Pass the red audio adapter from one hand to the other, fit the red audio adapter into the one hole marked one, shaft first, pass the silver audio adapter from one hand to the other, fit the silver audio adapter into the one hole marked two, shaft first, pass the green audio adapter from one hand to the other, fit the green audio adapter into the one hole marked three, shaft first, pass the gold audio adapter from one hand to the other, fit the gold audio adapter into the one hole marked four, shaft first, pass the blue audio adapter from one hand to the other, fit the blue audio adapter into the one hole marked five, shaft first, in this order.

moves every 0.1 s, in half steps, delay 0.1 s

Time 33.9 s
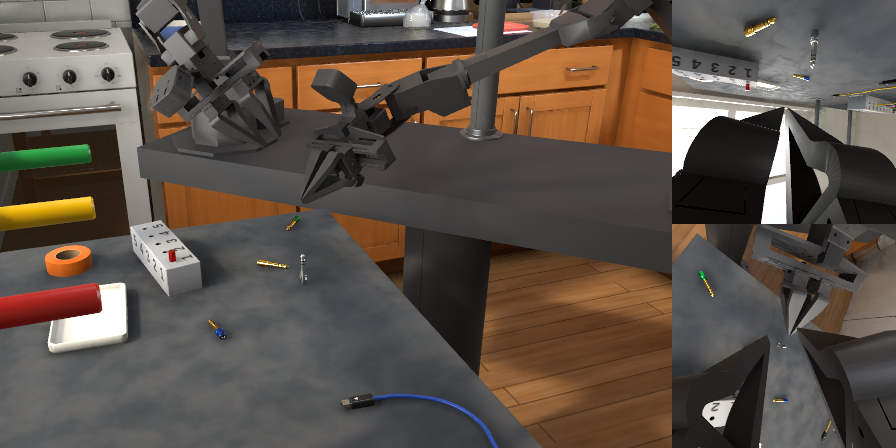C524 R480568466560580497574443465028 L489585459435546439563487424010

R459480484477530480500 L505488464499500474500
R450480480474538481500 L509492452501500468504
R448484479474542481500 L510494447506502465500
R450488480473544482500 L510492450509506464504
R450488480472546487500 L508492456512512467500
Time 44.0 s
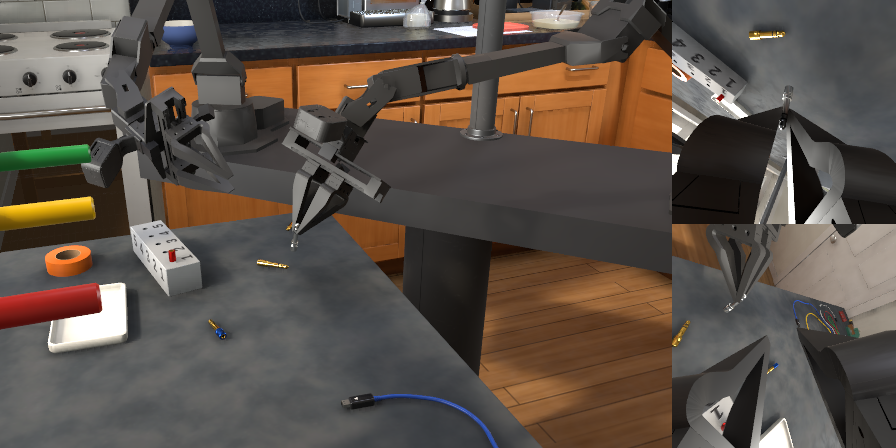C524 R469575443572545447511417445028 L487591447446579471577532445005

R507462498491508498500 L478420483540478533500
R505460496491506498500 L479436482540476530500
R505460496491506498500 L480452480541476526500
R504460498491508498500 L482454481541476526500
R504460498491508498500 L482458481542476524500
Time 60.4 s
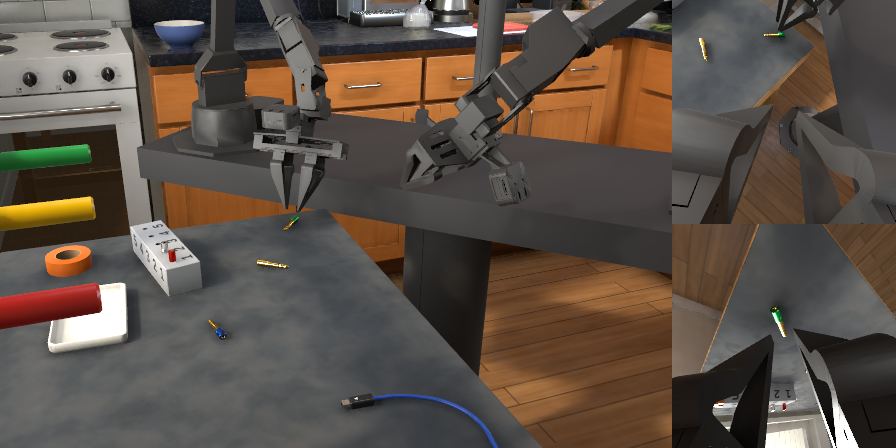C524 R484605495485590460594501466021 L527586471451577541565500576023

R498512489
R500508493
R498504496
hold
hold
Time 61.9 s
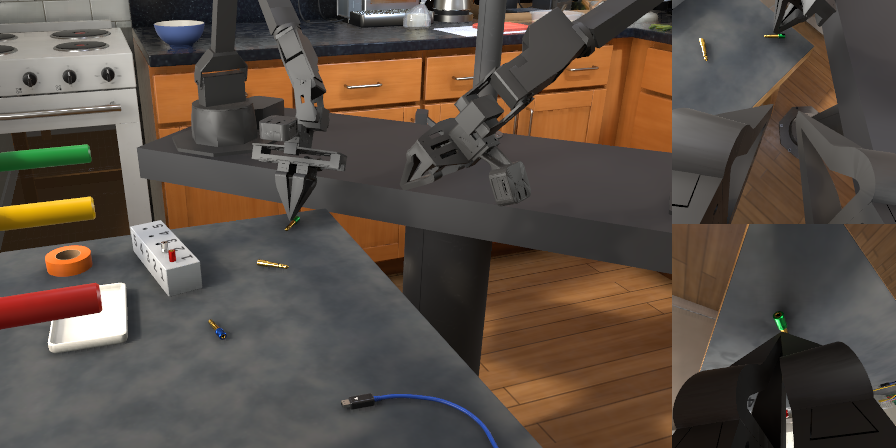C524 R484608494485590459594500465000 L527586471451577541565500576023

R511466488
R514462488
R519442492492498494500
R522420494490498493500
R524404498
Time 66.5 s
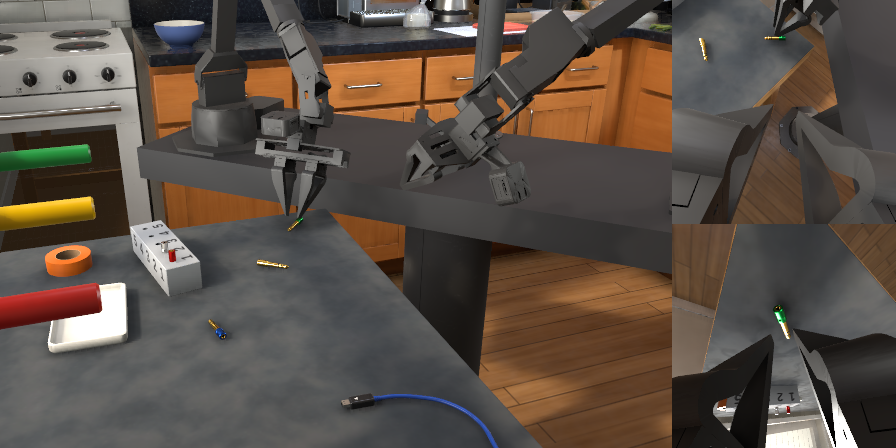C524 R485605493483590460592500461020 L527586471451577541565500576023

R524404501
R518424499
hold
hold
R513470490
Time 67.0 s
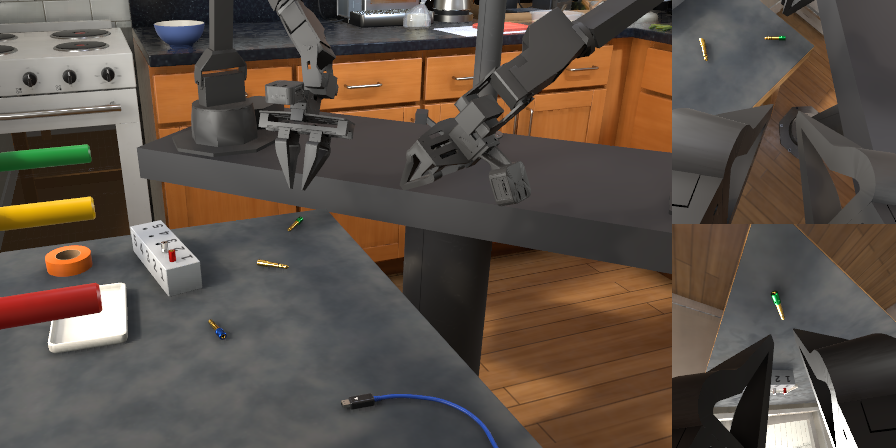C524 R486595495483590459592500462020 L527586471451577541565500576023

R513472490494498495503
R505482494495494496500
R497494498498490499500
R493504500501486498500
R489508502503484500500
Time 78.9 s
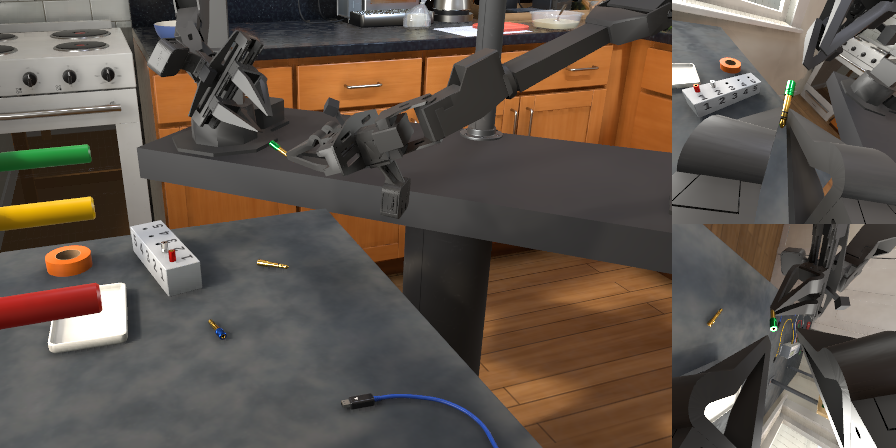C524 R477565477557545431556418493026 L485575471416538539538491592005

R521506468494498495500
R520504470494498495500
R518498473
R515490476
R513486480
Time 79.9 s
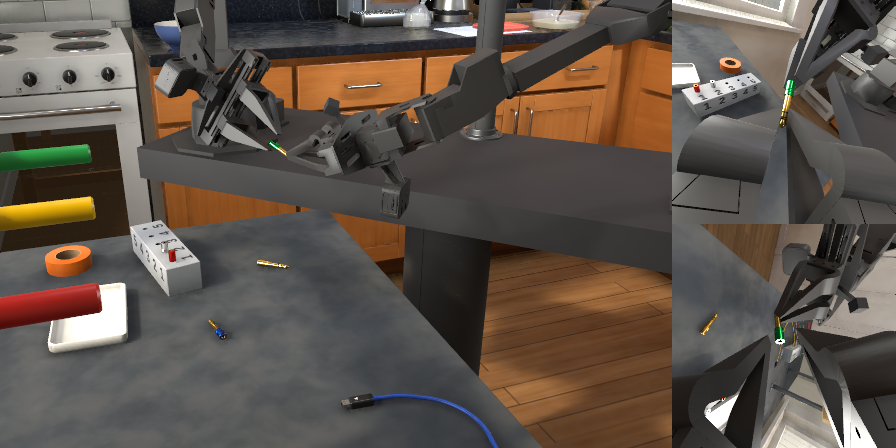C524 R480570472558543431554416493026 L485575471416538539538491592005

hold
R507480490494498498500
hold
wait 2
L496452502497502510515
L494460501
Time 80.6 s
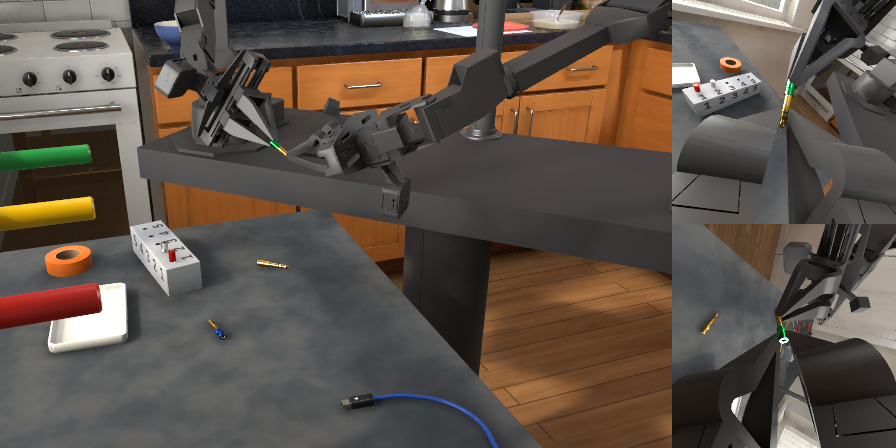C524 R480570472557544431554416493008 L485576471416538538538491592005

L494462498
R503474492 L498462496
R484458498494500501500 L514454488
R464444501495502504500 L531446476
R442452494496500512500 L535444464496498502500
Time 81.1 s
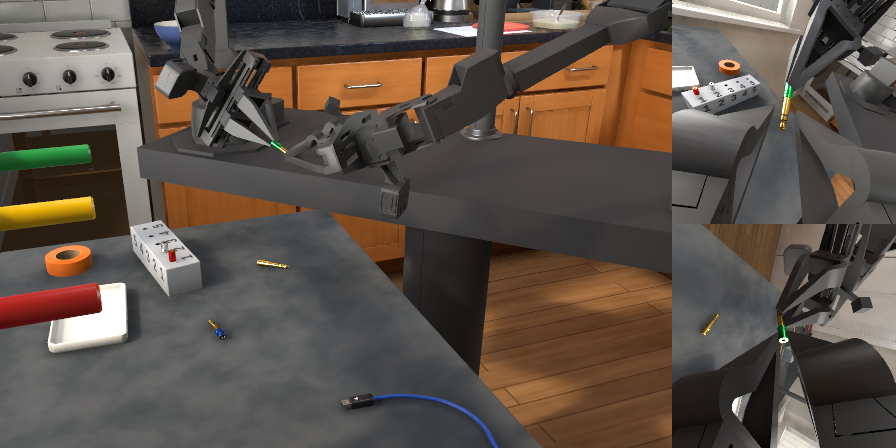C524 R480571472558544432555417492008 L485576471416537539539492592020

R432474481500494523500 L526448455495496496500
R432494471504488531500 L509492462490496483500
R434502465506484539500 L493538472489498472503
R435510464508484543500 L477556478482496467500
R435510464507484548500 L472572477478494466500
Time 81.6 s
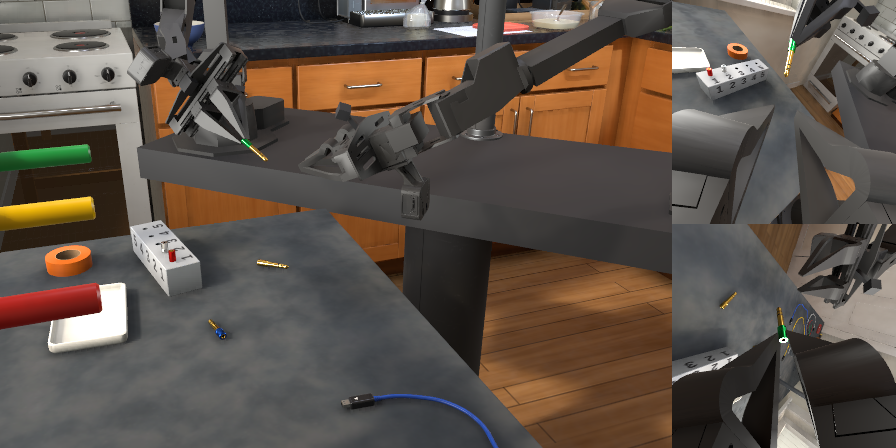C524 R469570471554556437566425490008 L490578465420547537537489592021

R438510463506486549500 L468562479474490468500
R438508463506486549500 L466554482472486474500
R440506463504488551500 L466544482471484478500
R443504462504488551500 L468534483472486484500
R445504464503490550500 L473512490479490492500
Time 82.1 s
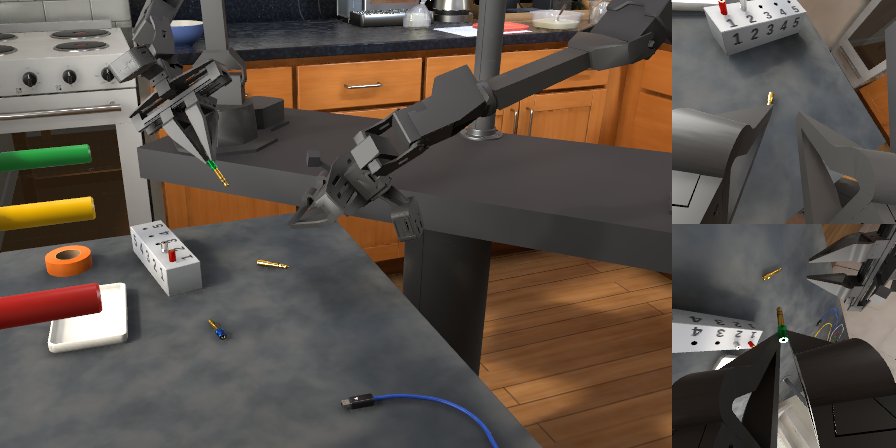C524 R457575466538576447587451492008 L486597460433571522525493597023

R448502463502488551500 L479492494
R449502464502490551500
R450500463500492550500
R455502464498494546500
R464504465496494539500
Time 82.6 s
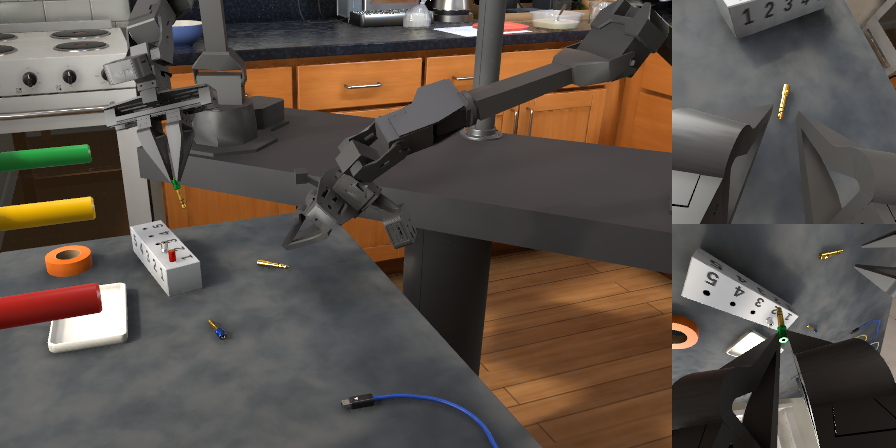C524 R446580461513588454598483496008 L484602458437577513521500598023

R475516474496494529500
R488522483497496518500
R496516489
hold
hold
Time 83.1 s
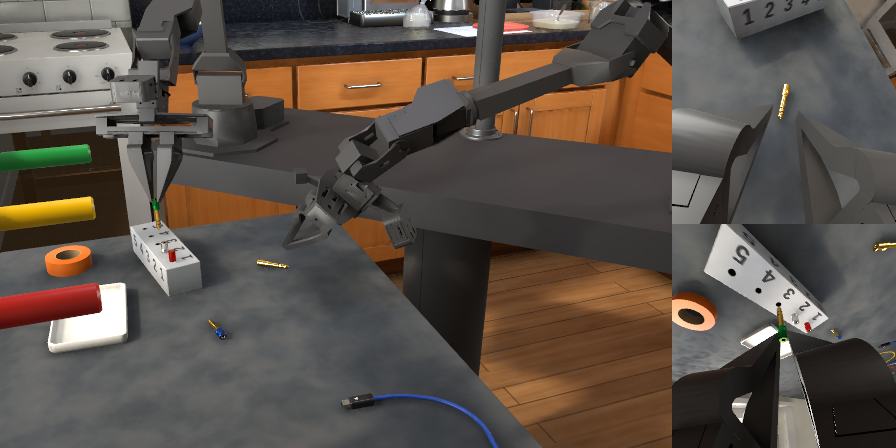C524 R440586458498589455600501498008 L484602458437577513521500598023

hold
R504492491494500501500
R504496488492500501500
R504500488490500503500
R504506491
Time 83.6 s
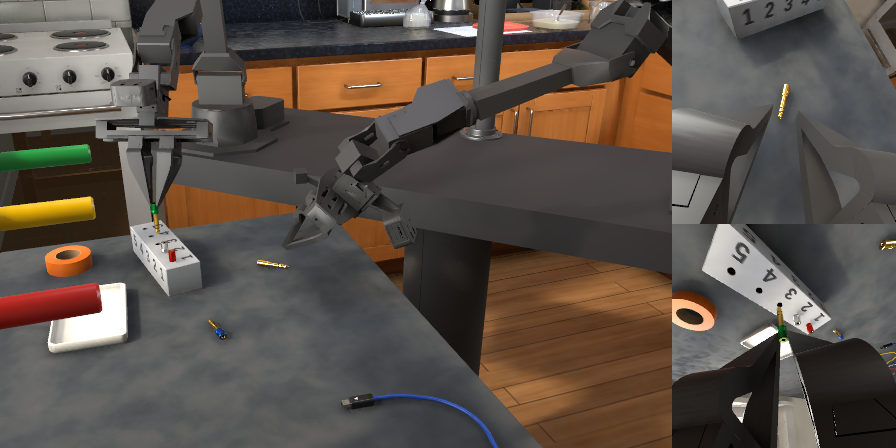C524 R440587457497589454600502498008 L484602458437577513521500598023

R505510494494500501500
R505512496
R505512496
R504512498
R504516498
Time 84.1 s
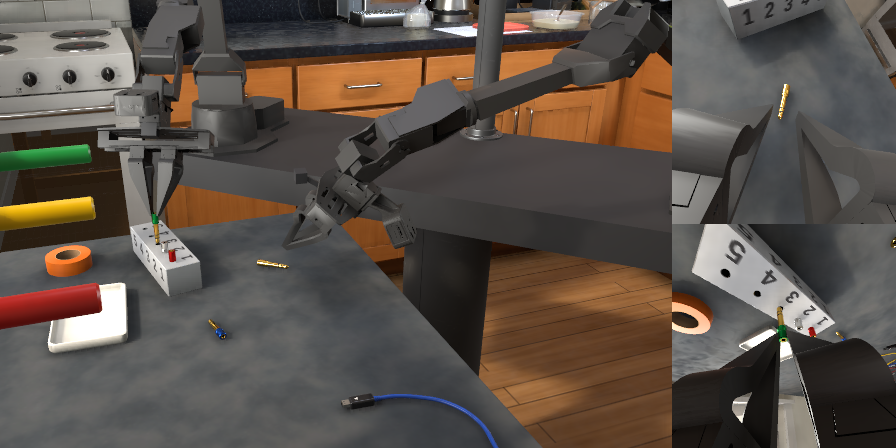C524 R440591457496588452600503498008 L484602458437577513521500598023

R503520500
R504520498
R503520500
R504522501
R503522502
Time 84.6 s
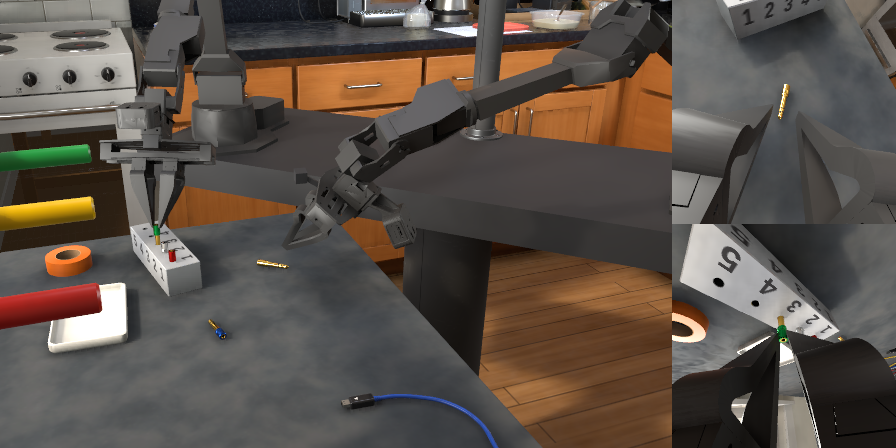C524 R440595456497587451600503498008 L484602458437577513521501598023

R503516502
hold
hold
hold
R502488497496500499512
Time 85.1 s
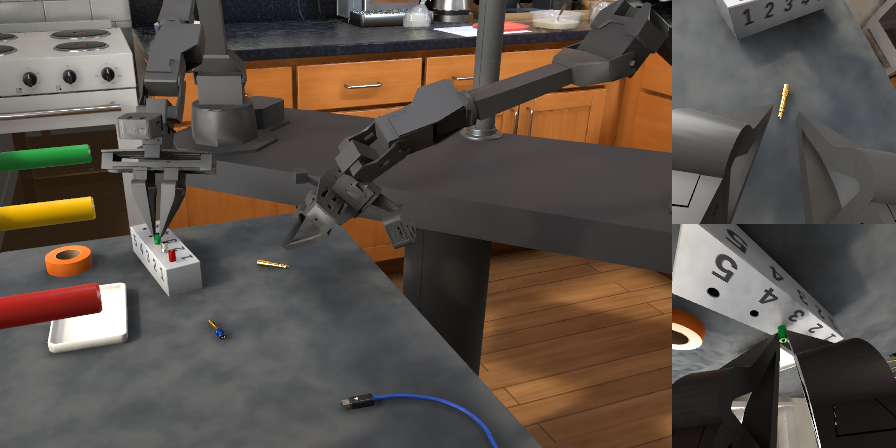C524 R441598456497587451600503498008 L484602458437577513521501598023

R500478490494502498500
R500472487
R500468487
R500450493493500500500
R501428496
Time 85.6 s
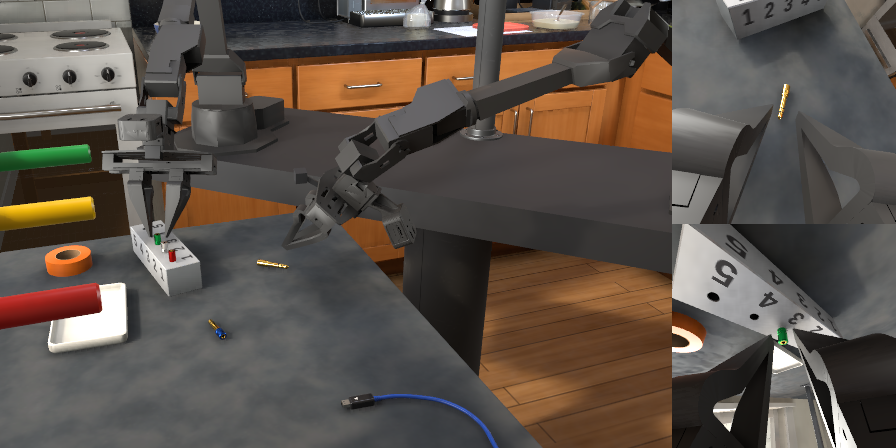C524 R441598457497588452600502498020 L484602458437577513521501598023

R501404496487500500500
R502396494
R502412491
hold
hold
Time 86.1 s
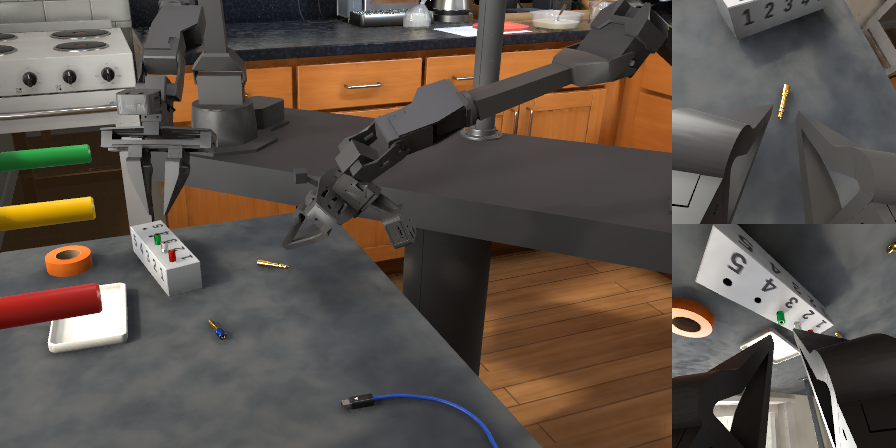C524 R441590459497587451600502497020 L484602458437577513521501598023

hold
L481482506
L474496508500502507500
L470508510
L470512513501502506500
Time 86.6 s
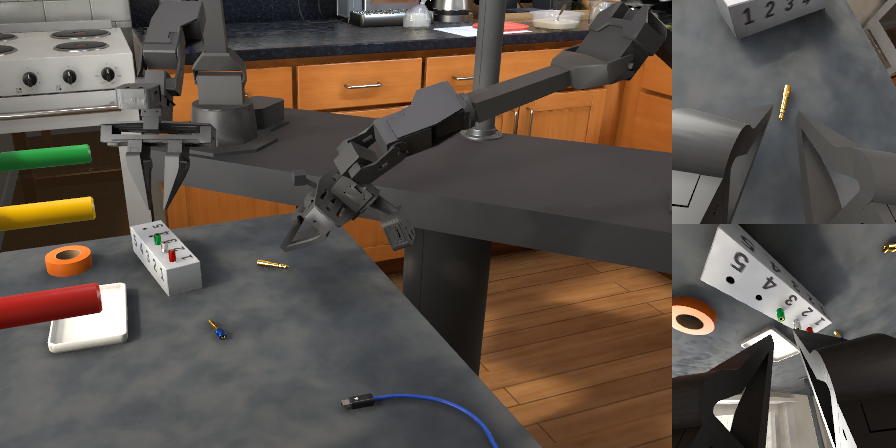C524 R441589459497587452600502497020 L484603458437577513521501598023

L472504511
L476496509500502507500
L478486506
L482480504
L482474504
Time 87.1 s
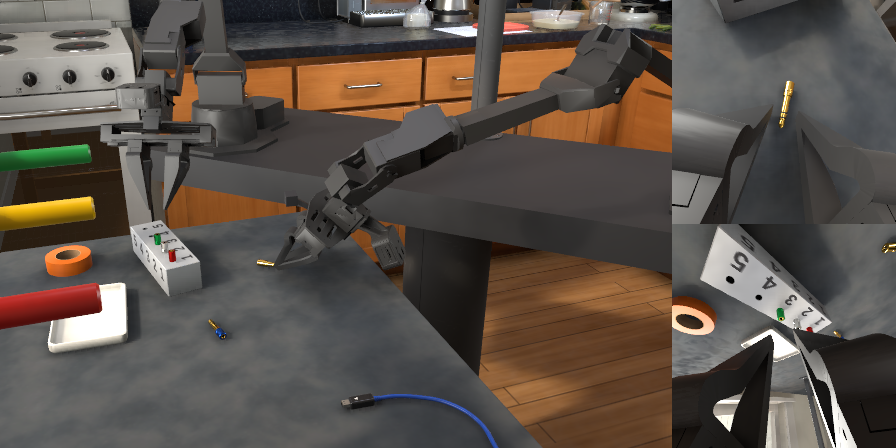C524 R441589459497587452600502497020 L481611459438577514521500598023

hold
L486474505497502508477
hold
hold
hold
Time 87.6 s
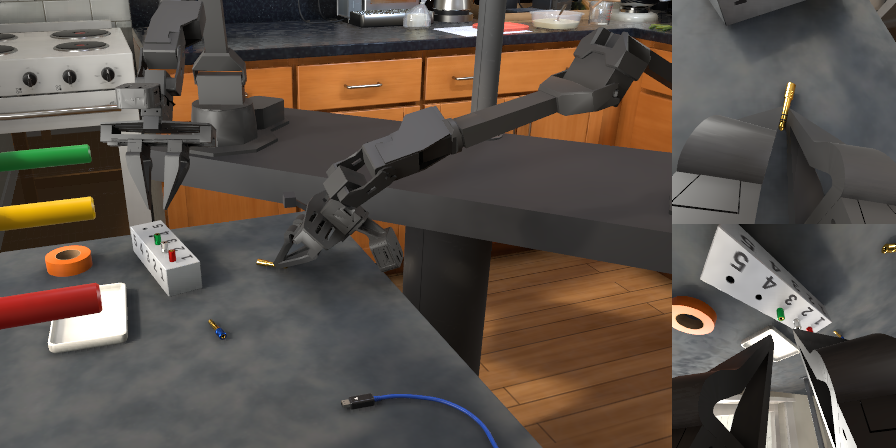C524 R441589459497587452600502497020 L480611459437576513521500598005

hold
hold
R509452484488502489500 L492438497500500507500
R516448482490508477500 L494404488498500509500
R523442482489510464500 L494372481502500514500
R527438480490514457503 L490344473505502524500
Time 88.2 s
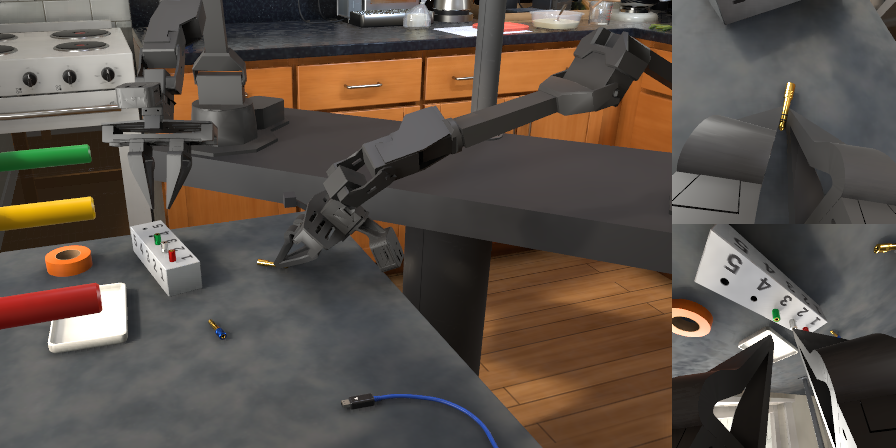C524 R442588459500588452600498497020 L481610459438577514522500598005

R533434480488512453500 L487336460509504532500
R537434480489512452500 L486340452513506540500
R540442483489512452500 L484344448516506545500
R540450487492512451500 L484344448517506548500
R540458487492512451500 L485348454514504548500
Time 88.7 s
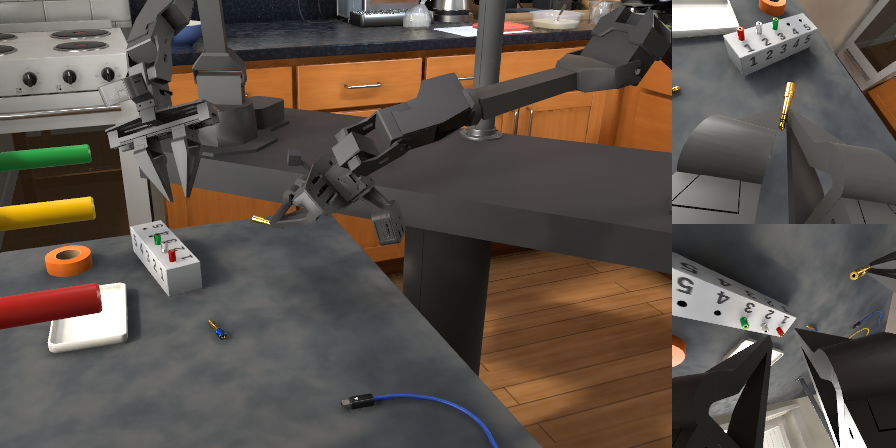C524 R449585458523584451594468489023 L480592455428566522527497596005

R540466490493510450500 L486356462510504543500
R540470493493510450503 L489380474506502535500
R539470492493512450500 L491404486
R539468492493512450500
R542466491490512450500
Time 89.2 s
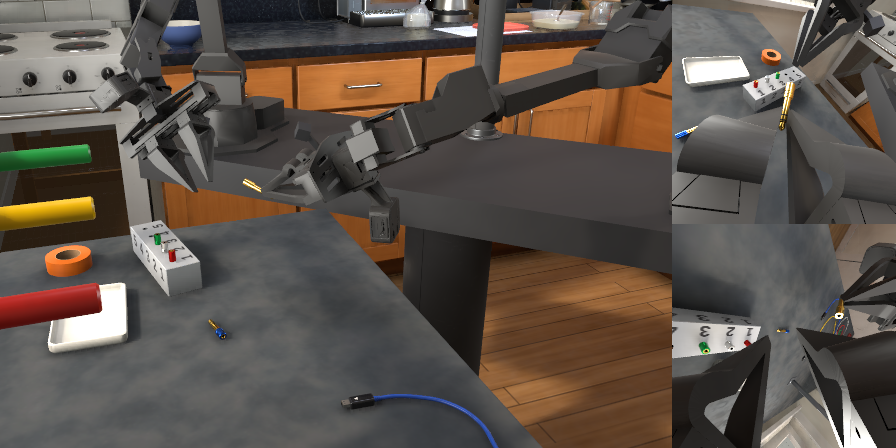C524 R458580456545571446578439486026 L478579448418549529531495595005

R546464492490512450500
R549464492490512450500
R546464492489512454500
R545466494490510460500
R532474497493508472500
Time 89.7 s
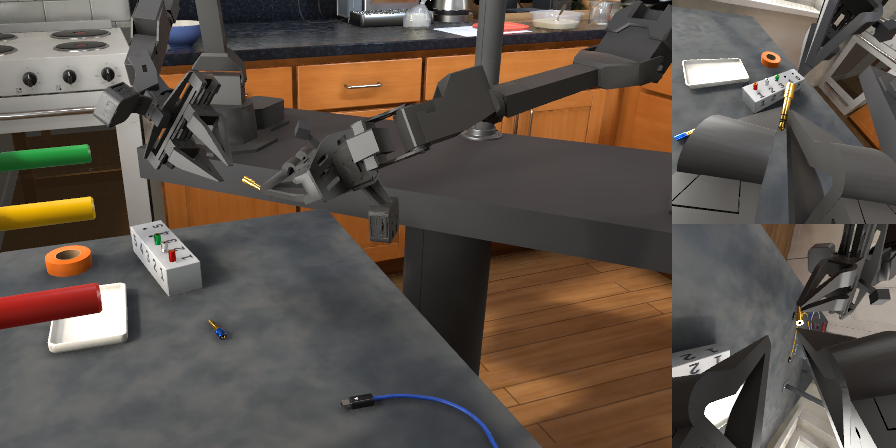C524 R466575455560550438553417485026 L478579448417548529531494595005

R521480498
hold
R506488499
R505488496
R512488484494500498500
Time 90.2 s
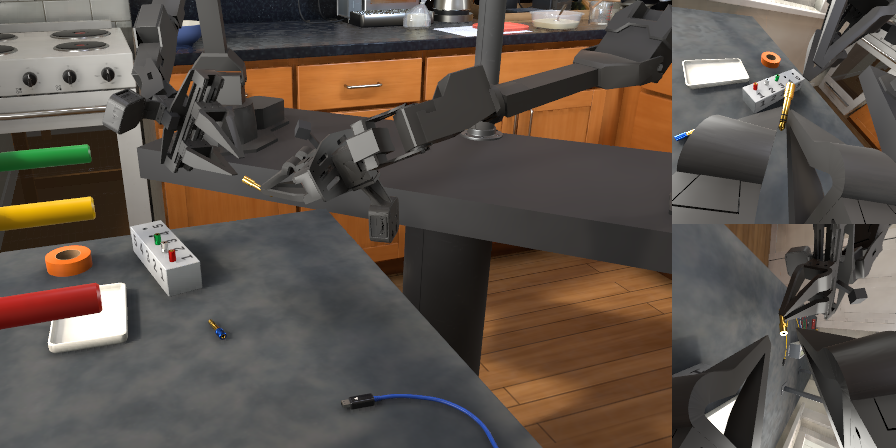C524 R470573455563542435543411484026 L478579448417548529531494595005

R520488470491500496500
R526488459
R528486459491500496500
R522486467
R518484473491500498500
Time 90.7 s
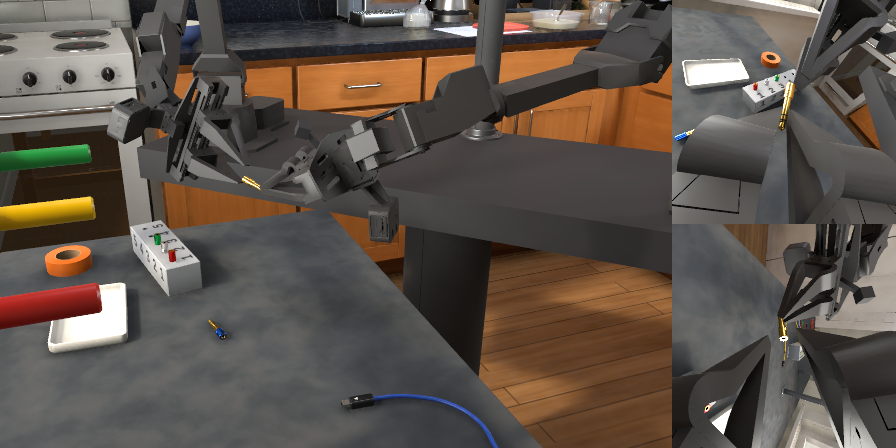C524 R473575451564540434541410485026 L478579448417548529531494595005

hold
hold
hold
R506478489493500500474
hold
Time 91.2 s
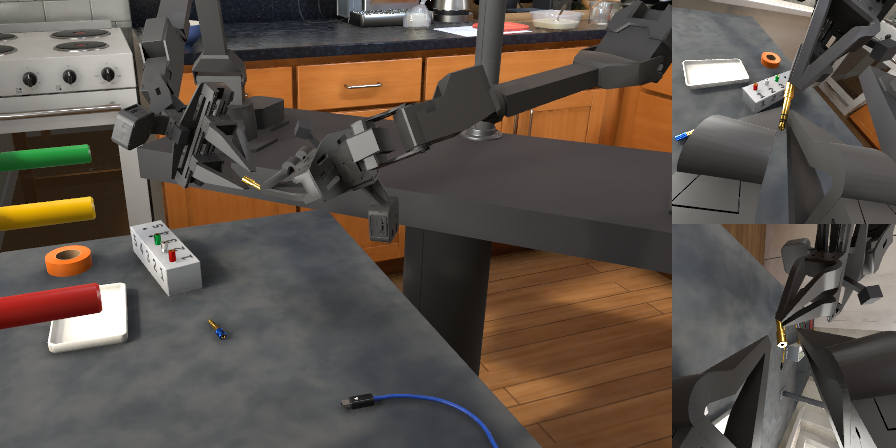C524 R474576449564539433540410486026 L478579448417548529531494595005

hold
hold
hold
hold
L494438498497500510515
L494448498
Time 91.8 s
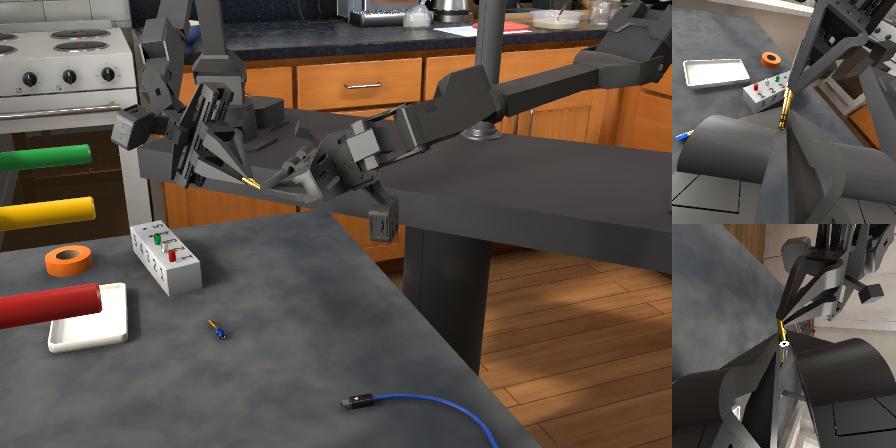C524 R474576449563539433540410486008 L478579448417548529531494595005

L494450498498500509500
R502476494 L497448498
R483466502494498501500 L514436491496500509500
R460456510495498504500 L535422484494500508500
R442452511495498514500 L561416478489502504500
R430450510495496526500 L576416475484504498500
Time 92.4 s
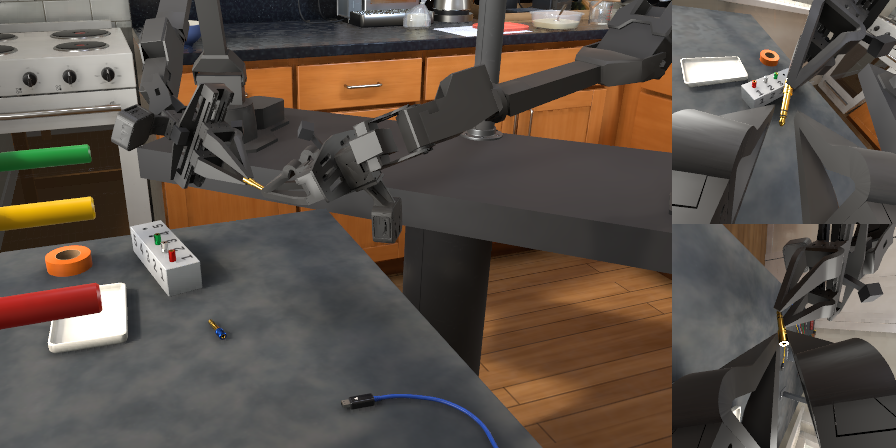C524 R473576449564540434541410486008 L480579449418549530532495595020

R437464510498492536500 L587434487476508489500
R443470510499488544500 L590454503469512482500
R447472508498488546500 L592464514463516480500
R447472508498488549500 L591470518463518480500
R451472506497488550500 L591474518461520478500
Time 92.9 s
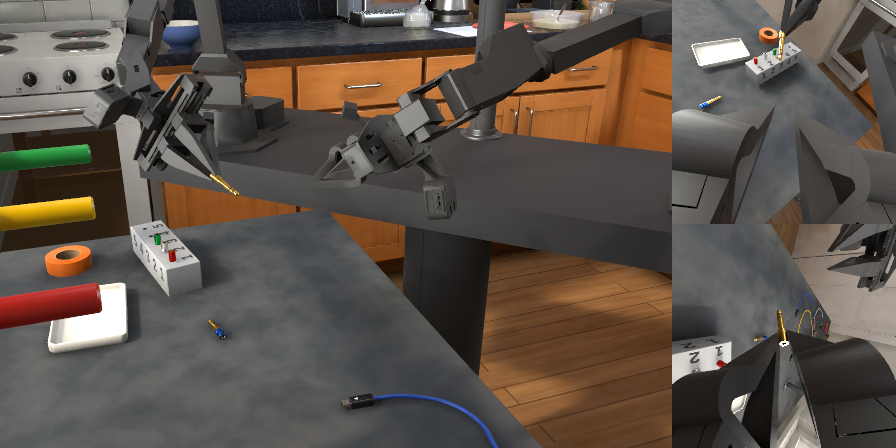C524 R462576453557556441560422484008 L496576447427563527537504593020

R455472506497488550500 L590476520461522478500
R456470505494490551500 L588476519461522478500
R456470505494490551500 L588476519461522478503
R458468503494490551500 L588478516461522478500
R458468503494490551500 L588478516461524478500
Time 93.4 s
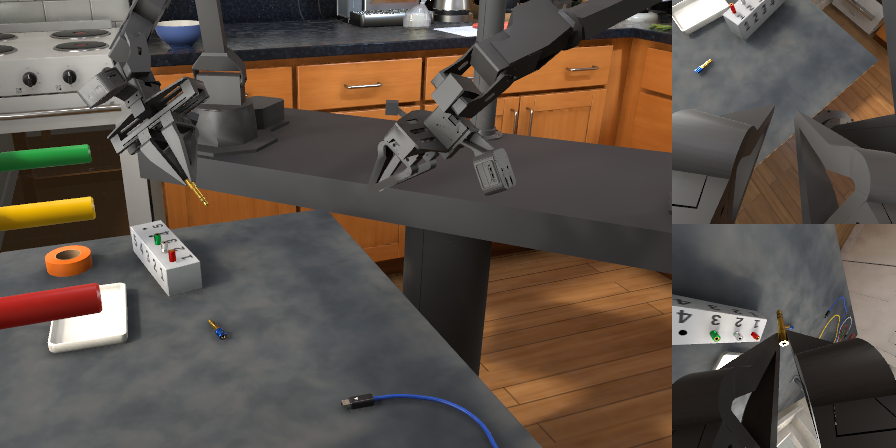C524 R452579457540576448583447486008 L515579449444581518552517584023

R456474505496490549500 L586480515463524480500
R456478509496490549500 L585480513463524480500
R456480509496490549500 L582482514463524480500
R457480508496490549500 L582484514463526480500
R463496510498490546500 L579484514463526480500
